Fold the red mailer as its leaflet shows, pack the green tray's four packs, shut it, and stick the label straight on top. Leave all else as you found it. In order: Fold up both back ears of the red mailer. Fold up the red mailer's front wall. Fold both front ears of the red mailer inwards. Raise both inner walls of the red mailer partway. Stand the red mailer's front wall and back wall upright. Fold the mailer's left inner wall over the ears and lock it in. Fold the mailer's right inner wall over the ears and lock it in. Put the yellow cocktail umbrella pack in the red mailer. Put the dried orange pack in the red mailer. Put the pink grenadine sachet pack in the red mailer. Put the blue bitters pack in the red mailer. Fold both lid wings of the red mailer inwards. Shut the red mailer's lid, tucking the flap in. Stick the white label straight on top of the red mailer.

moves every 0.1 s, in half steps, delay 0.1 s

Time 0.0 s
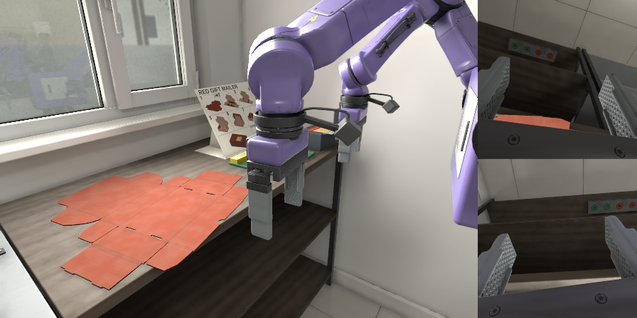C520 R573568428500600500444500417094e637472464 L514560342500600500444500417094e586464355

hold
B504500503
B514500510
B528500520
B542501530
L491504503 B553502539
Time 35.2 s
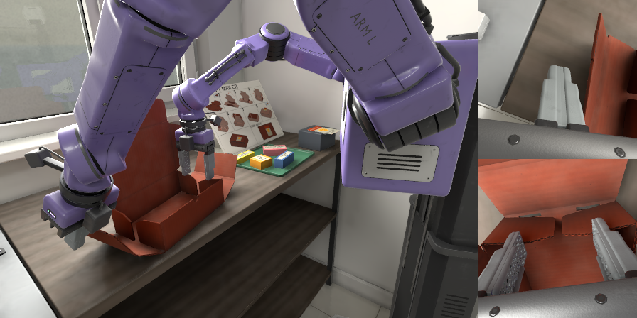C520 R469579431499600501589501455070e527492482 L425575352453585524547501588000e506475307

L513494533505500497500
L529484564509502495500
L543468591514502492500
L547458593516502491520
L540462584520500489500
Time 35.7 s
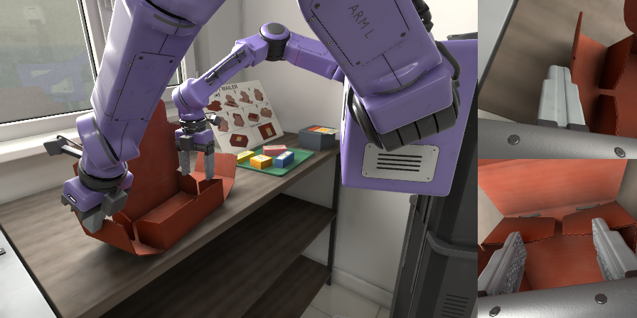C520 R469579430499600500589501455070e527492482 L431570365456585530547493588018e508471309

L536480575525500486522
L529502564527500484500
L527520557529500485515
L521534544522500490500
L513542531513500494505
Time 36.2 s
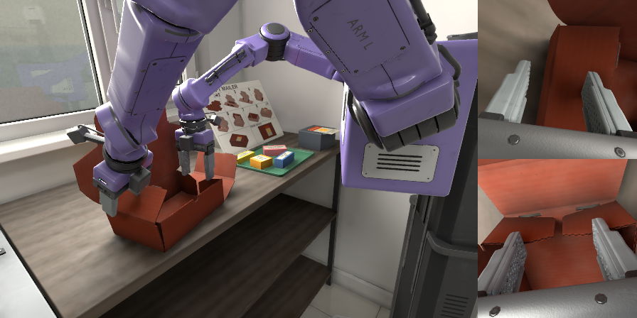C520 R469579430499600501589501455070e527492482 L438569378464582545545474585055e507475305

L507542519498502500500
L502538513487502506494
L499534518478500510500
L497532530471500513500
L493532537469500515493
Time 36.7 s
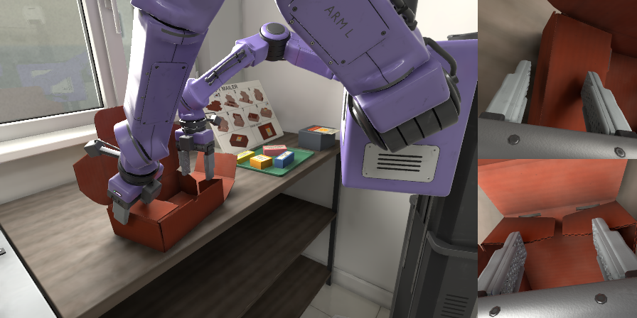C520 R469579430499600501589502455070e527492482 L440577382461583541546479586054e502472317

L485540530471500513500e519476727
L479546515476500512492e516508688
L479542502484500507500
L484538501491500505488
L484534497
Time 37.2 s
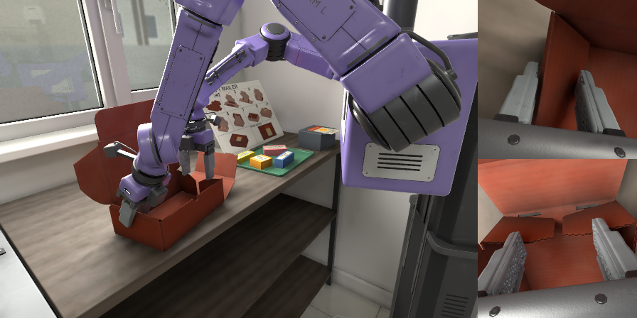C520 R469579431499600501589501455070e527492482 L437585386453585525547500588029e505467361

L487530494498500502490
L488520486500500500490
L488520486500500500490
L490518486498498500490
L492514490498498500492
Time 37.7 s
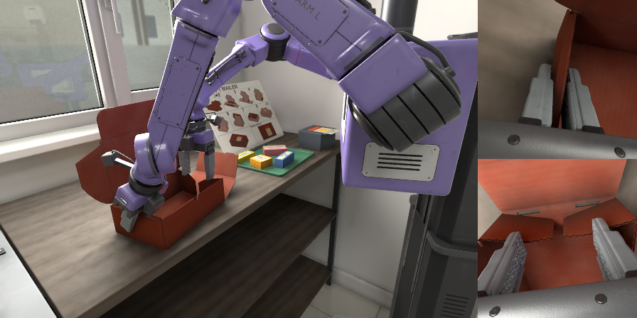C520 R469579431499600500589501455070e527492482 L436588385453584526548499588014e503469362

L491514492496498499493
L491514492498500500493
L491512492498500500494
hold
L493512493498498500500
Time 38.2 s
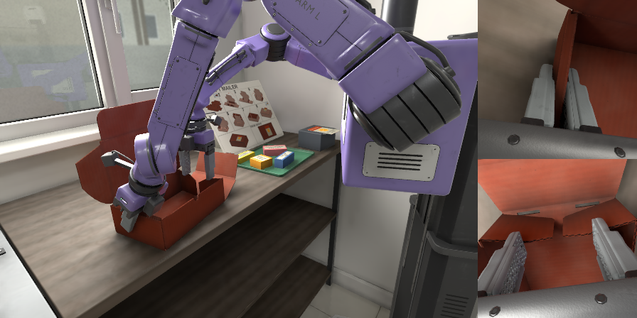C520 R469579431498600500589501455070e527492482 L436588385453584526548500588013e503470363

hold
hold
hold
hold
hold
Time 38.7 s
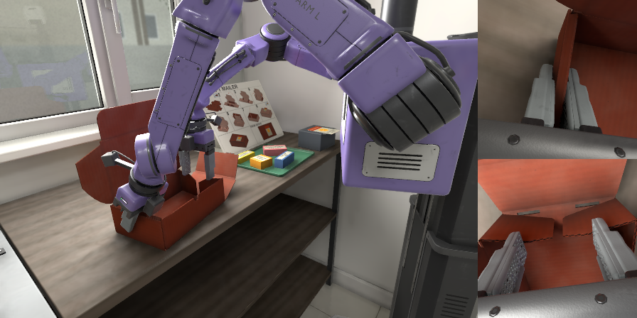C520 R469579431499600500589501455070e527492482 L436588385453584526548500588012e503470363

hold
hold
L495520495496498501509
L494530497491498503500
L494536497489498504509
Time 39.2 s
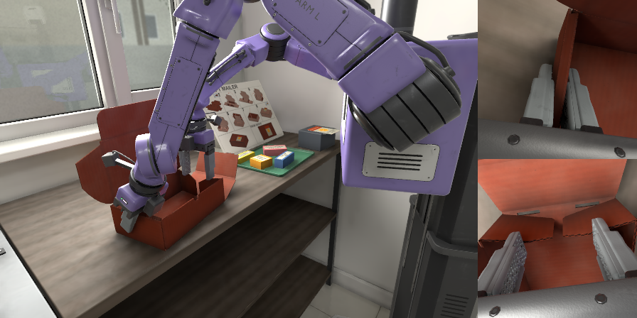C520 R469579431499600500589501455070e527492482 L436589384452584524548502588015e504471366

L495538495489500504500
L494532497491500505509
L494532497493498505500e507530552
L492530497495498507500e507530552
L492530499
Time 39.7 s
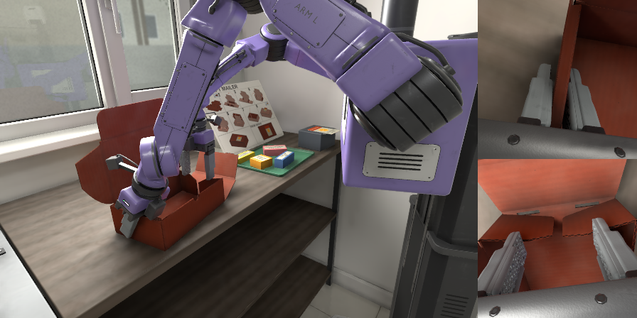C520 R469579431499600500589501455070e526492482 L436591384452586518548508588016e505473371

L494530499499500506509
L494530499499498506500
Le505526539
Le499522526
Le493520517
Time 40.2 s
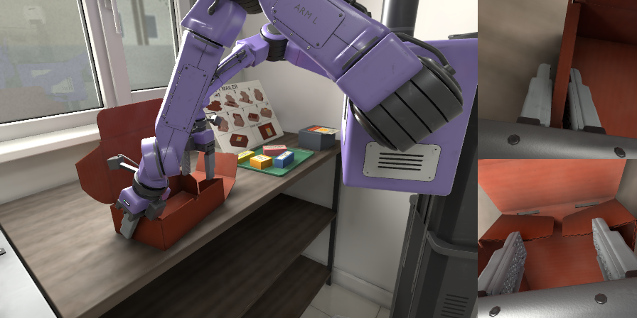C520 R469579431499600500589501455070e527493482 L436591383451586517548510587017e504473369

L492528499499498508519
L490528496492498511500
L489526496489498514500
hold
hold
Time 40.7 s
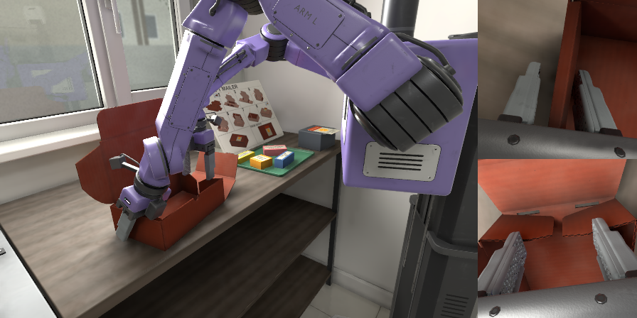C520 R469579431499600500589501455070e526493482 L435592383450586511548518586036e505473373

hold
L493508505514498502494
L496492510525496498489
L498488512529496495500
L498486512527498497475
